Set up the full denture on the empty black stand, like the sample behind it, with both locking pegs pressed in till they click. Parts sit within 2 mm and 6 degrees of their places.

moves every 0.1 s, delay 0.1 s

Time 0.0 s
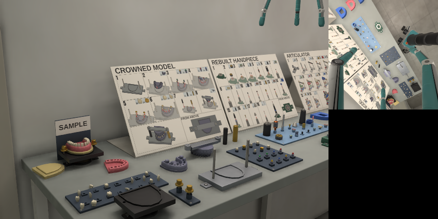C514 R603501529500600500455500411175t500404700i583548700m417548700e686401511

R500499498
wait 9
B501503504
B505512515
B510524529
B514536543
B517546555
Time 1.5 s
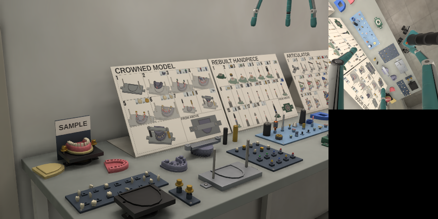C514 R592502525500600499460499408175t500404700i583548700m417548700e678401510

B520554565
B522559572
R500498497 B522561576
B522561576
B521558573
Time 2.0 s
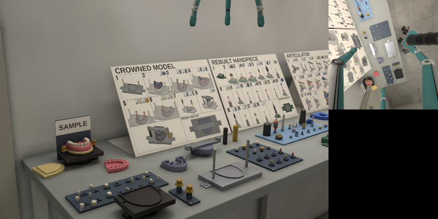C514 R541501485501600500484500401175t500404700i583548700m417548700e630400494

B520553567
B517546558
B514537546
B510526532
B506513517
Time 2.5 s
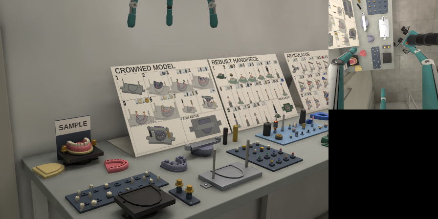C514 R507501445501600500505500400175t500404700i583548700m417548700e591401473

hold
hold
hold
hold
R500498495
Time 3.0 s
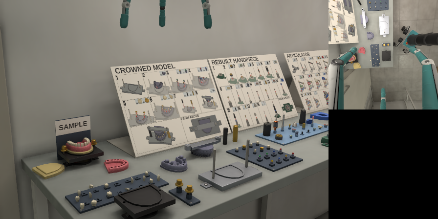C514 R505501444500600500506500400175t500404700i583548700m417548700e586402470

hold
hold
hold
hold
hold
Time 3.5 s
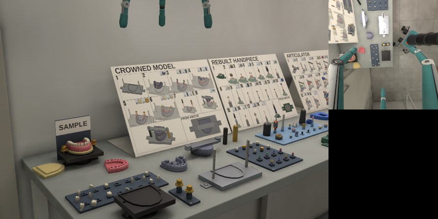C514 R505501442500600500507500400175t500404700i583548700m417548700e586401469

R501499499
R501499499500499500500
R500499499500496500500
R498499499500491500500
R496498499501485500500e495505504
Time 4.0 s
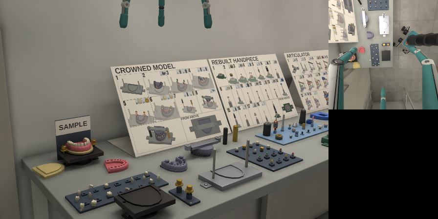C514 R505501443500600500509500400175t500404700i583548700m417548700e586401469

R494498499501480500500e493505504
R492498500501475500500e492506505
R490499500500471500500e490509507
R488499501500467500500e489510508
R487499501500463500500e488511508
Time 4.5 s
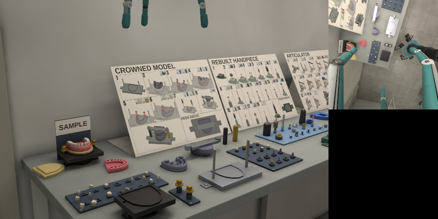C514 R501501443500600501541500409175t500404700i583548700m417548700e582403470

R487499501501460500500e487512509
R486499501501457500500e487514509
R485499501500456500500e486515510
R485499502500455500500e486516510
R485499502500454500500e487516510
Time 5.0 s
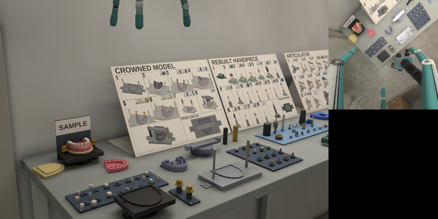C514 R495501444501600501585500448175t500404700i583548700m417548700e577407473

R485499503500454500500e487516509
R486500503500455500500e488516509
R487500503500457500500e489516509
R488500503499459500500e490516509
R489500503499461500500
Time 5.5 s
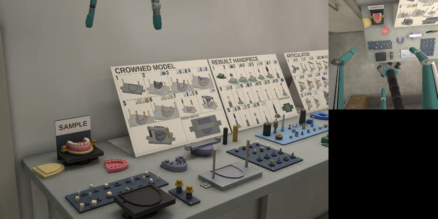C514 R488502446500600501599500510175t500404700i583548700m417548700e571412476

R490500504499465500500
R492500503500468500500
R493499503500473500500
R495499502500477501500
R496499502499482501500
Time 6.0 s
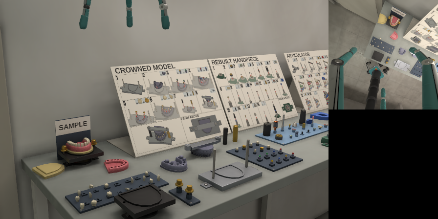C514 R484502448501600500583499555175t500404700i583548700m417548700e567417478

R498499501500487501500
R499499500500492500500
hold
hold
hold
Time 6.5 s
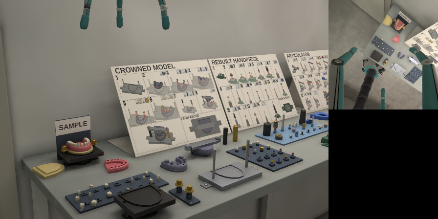C514 R482502449500600500574500567175t500404700i583548700m417548700e566419479

hold
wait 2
R503498497
hold
R503497497
R502498498
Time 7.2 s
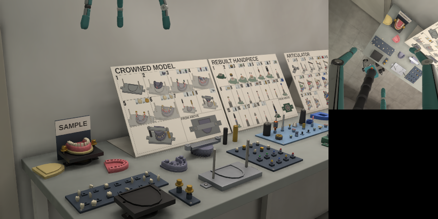C514 R483502448500600500574500567175t500404700i583548700m417548700e566419479

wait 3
R501501499e501506502
R501506499e501510502
R501511499e501516502
R501516498e501521502
R501521498e501525502
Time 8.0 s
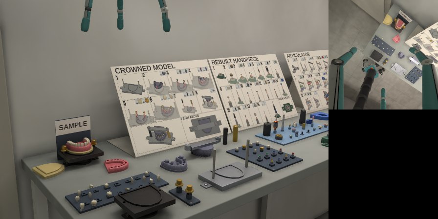C514 R483504448500600500574500567175t500404700i583548700m417548700e566420479

R501526498e500528502
R501531499e500530503
R501530499e500530503
R501527499e500530503
R501524499e501529502
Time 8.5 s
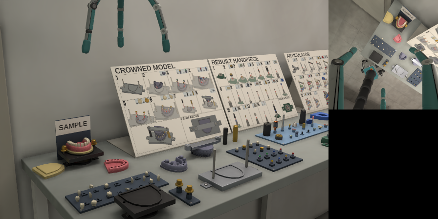C514 R483516448500600500574500567175t500404700i583548700m417548700e566430479

R501525498e501530502
R501526499e500531502
R501527499e500532503
R501526499e500531503
R502526499e500531503
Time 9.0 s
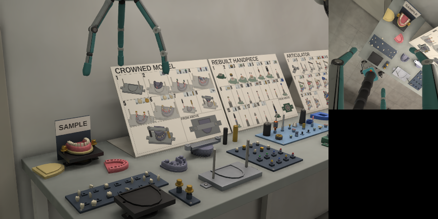C514 R483527448500600500574500567175t500404700i583548700m417548700e566442479

R501525498e499531503
R501525498e499531503
R501524498e499530503
R501524499e499530503
R501524499e499530503
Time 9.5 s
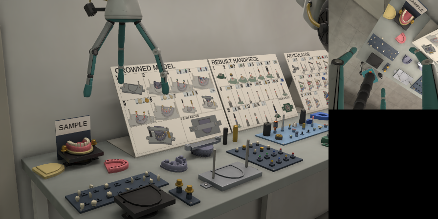C514 R483538448500600500574500567175t500404700i583548700m417548700e565453479

R501525499e499531503
R501525499e499532503
R501526499500500499500e498533504
R501526499e498533504
R501526499e498533504
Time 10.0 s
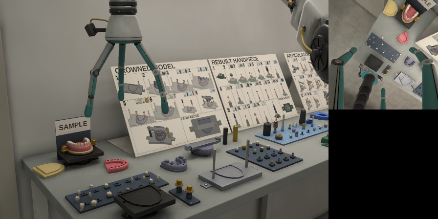C514 R483549448500600500574500567175t500404700i583548700m417548700e565465480

R501525499e499533504
R501525499e499534505
R501524499e499534505
R501525499e499534505
R501524499e499534505
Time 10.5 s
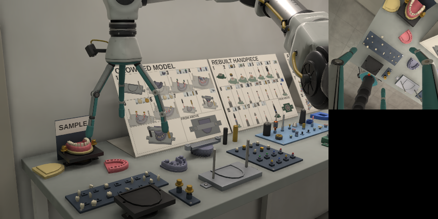C514 R483560448501600500574499567175t500404700i583548700m417548700e565478481

R502524498e499534505
R502522498e500535505
R502519499e501535505
R501515499500500501500e501532504
R501509499e501524504
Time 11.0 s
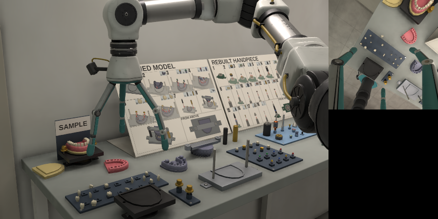C514 R483571448501600500574500567175t500404700i583548700m417548700e564492483

Re501514503
R502500499
hold
hold
hold
R481499510t500505500i496498500m504498500
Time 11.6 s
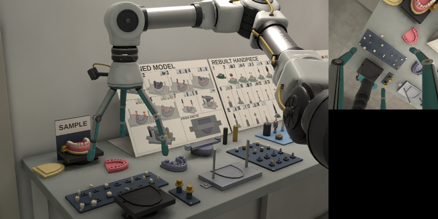C514 R483573448500600500574500567175t500404700i583548700m417548700e565497484

R460499521t500510500i491495500m509495500
R443500529501499500500t500512500i490494500m510494500
R437500532t500511500i491494500m509494500
R438499532t500511500i491495500m510495500
R438499533500499501500t500511500i491495500m510495500
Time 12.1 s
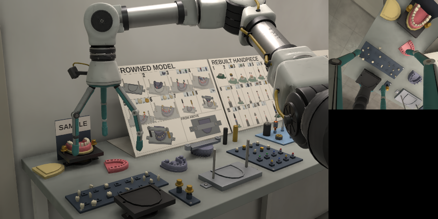C514 R467573456501600500574499568152t500418700i571541700m429541700e553493479

R437499533t500511500i490495500m510495500
R437499533t500511500i490495500m509494500
R437498532501499502500t500511500i491494500m509494500
R440500531t500511500i491494500m510494500
R449506526t500511500i490494500m510494500
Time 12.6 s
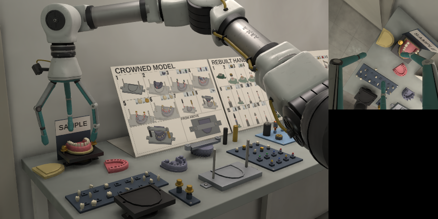C514 R441573471502600499573499568115t500437700i556532700m444532700e530493469

R461513520501499502500t500510500i490495500m510495500
R477511512t500505500i494497500m506497500
Rt500515498i481489498m519489498
R498500501t500501500i499499500m501499500
Ri503502500
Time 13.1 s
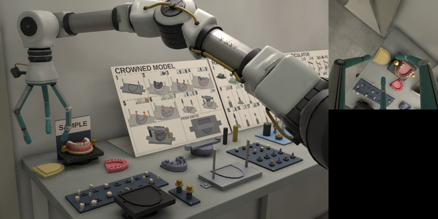C514 R425577479501600500572500569080t500453699i540523699m461523699e514500462

hold
hold
hold
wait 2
R504507497500494500500
R506515496500490500500
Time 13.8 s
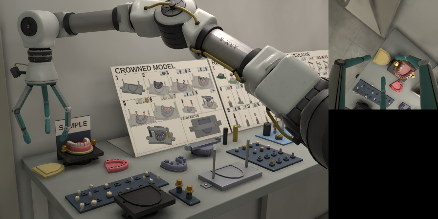C514 R425577479500600500572500569086t500451700i543525699m458524700e514500462

R506522496500490500500
R505524497500493500500
R503525497
R502526498
R502526499
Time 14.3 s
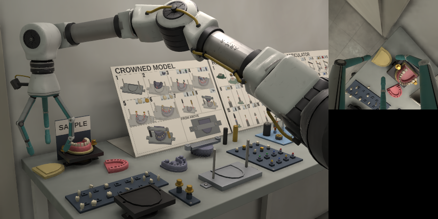C514 R426586478500600500564500577086t500451700i543525699m458524700e516502464

R502525499
R502523499
R502521499
R501518499
R502515498
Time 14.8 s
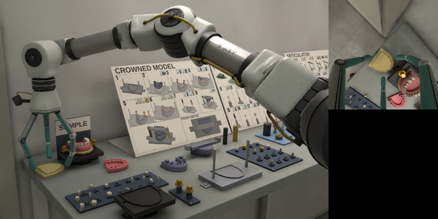C514 R426597478500600500564500577086t500451700i543525699m458524700e515506465

R502509498
hold
hold
R501501499
hold
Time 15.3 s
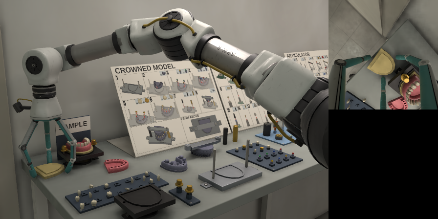C514 R426601478500600500564500577086t500451700i543525699m458525699e514508465

Ri500499500m499500500
Rt500505500i496497500m504497500
hold
Rt500505499
Rt500505499i496497500m504498500
Rt500505500i496497500m504498500
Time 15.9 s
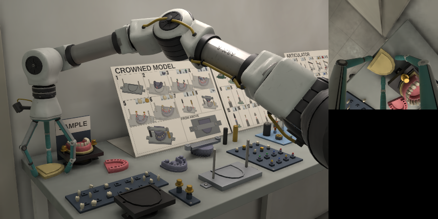C514 R426601478500600500564500577080t500456699i541524699m459524699e514508465

Rt500505500i496498500m504498500
Rt500504500i496498500m504498500
Rt500505500i496498500m504497500
Rt500504500
Rt500499500i500500501m504498500
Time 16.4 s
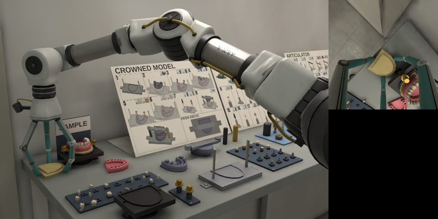C514 R426601478500600500564500577071t500462699i537522699m463522699e514508465

Rt500502500i497498500
Rt500507499i491494499m509495499
Rt500512498i485491498m514492498
hold
Rm514492498
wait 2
R502487499
R503474499
R505463496
R510462492
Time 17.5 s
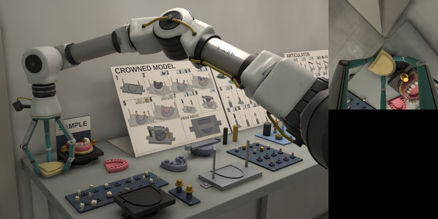C514 R426598478500600500564500577067t500464699i536521699m464521699e515507465

R521471484
R532481476
R543489468500503500500e536486519
R549493464500507500500
R550497463500517499500
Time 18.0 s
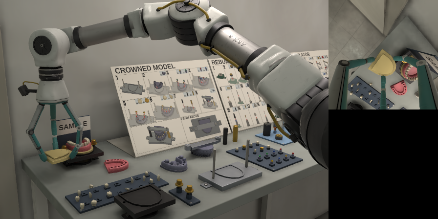C514 R435588472500600500564500576067t500464699i536521699m464521699e525498469

R550498463500527499500
R549498463499536499500
R548498464499541499500
R548498464499543499500
R547499465500544499500
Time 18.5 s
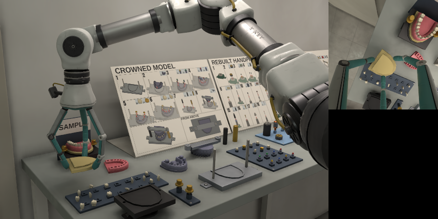C514 R455587457499600501588500547067t500464699i536521699m464521699e541492474

R547498465500544499500
R548498465500545499500
R548498465499545499500
R548498464499545500500
R547498464500544500500i485493497m513491498
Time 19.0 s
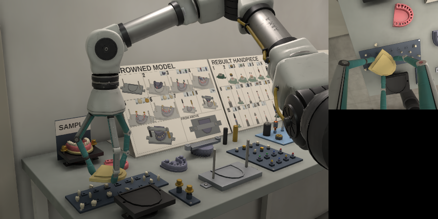C514 R474587442500600501599500485067t500464699i536521699m464521699e553483473

R546499465500543499500
R541504470500538499500e515488494
R534508475499532499500e510498501
R522508485499520500500i487491498m515493498e505504505
R511505492e501503503
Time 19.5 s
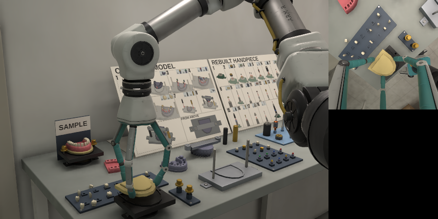C514 R492588429500600501574500433067t500464699i535522699m463521699e562474468

Re500503503
R501499498500501499500
R501498499
hold
hold
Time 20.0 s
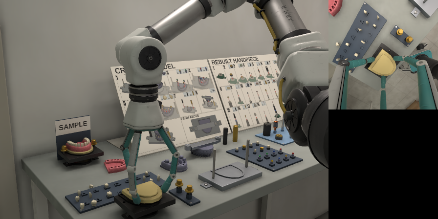C514 R495590427501600500567500426067t500464699i536521699m464521699e562474468

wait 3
R500499500
hold
hold
R501498499
hold
hold
R500499500
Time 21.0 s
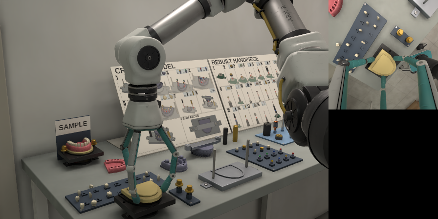C514 R495590427501600500567499426067t500464699i536521699m464521699e561474468

R499500502500499501500
R499501502
R500501501
R501502499
R501502499
Ri485493497m514491497
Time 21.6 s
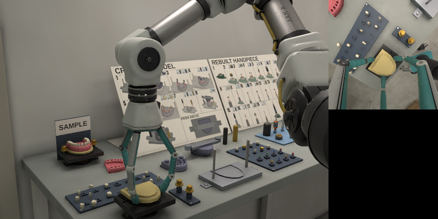C514 R494591428500600500568500427067t500464699i536521699m464521699e561475469

hold
hold
Rt500505499i493496499m507496499
Rt500501500i500499500m500501500
Rt500499500i501500500m499501500
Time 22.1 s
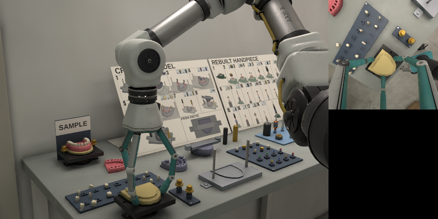C514 R494591428500600500568500427068t500463699i536521699m463521699e561475469

Rt500498500i501500500m499501500
R501499499t500498500i502501500m499501500
Rt500497500i502501500m498501500
Rt500492500i505503500m495502500
Rt500492500i503502500m497501500
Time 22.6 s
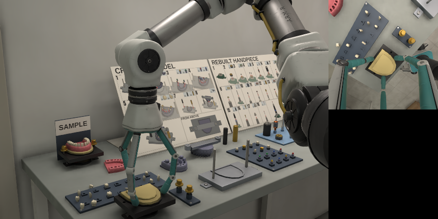C514 R494592428500600500568500427075t500460699i539523699m461523699e561475469

Ri501501500m499500500
hold
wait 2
R501487499t500506500i495497500m505497500
R504475500500499500500t500511500i491494500m510495500
R512471504500495500500t500512500i490494500m510494500
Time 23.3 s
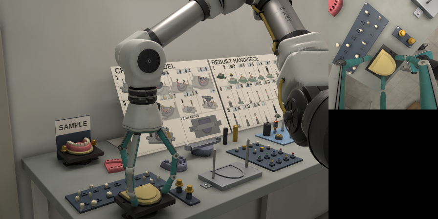C514 R494591428500600500568500427080t500454699i540524699m460523699e561475469

R524476509500490500500t500511500i490494500m510494500
R538486515500483500500t500511500i490494500m510494500
R549493520500478500500t500511500i490494500m510494500
R555497522501476500500t500511500i490494500m510494500
R554501521501476499500t500502499i496498499m504498499
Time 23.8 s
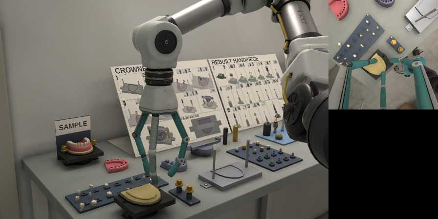C514 R504583433500600499579500439040t500474699i523513699m476513699e579479473

R541510516501482499500t500507498i491495497m509495497
R527518510501488499500t500502500i498499500m502499500
R513517504i497498500m503498500
Rt500497502i502501502m498501502
Rt500501500i498499500m502499500
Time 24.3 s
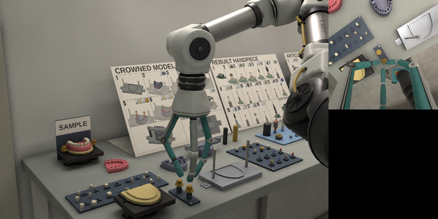C514 R520587439500600500591500460023t500482699i515509698m484509698e597486475

Rt500506498i493496498m507496498
R501499499500500500500t500501500i501501500m499501500
Rt500498501m497502501
Ri505503502
R501502499
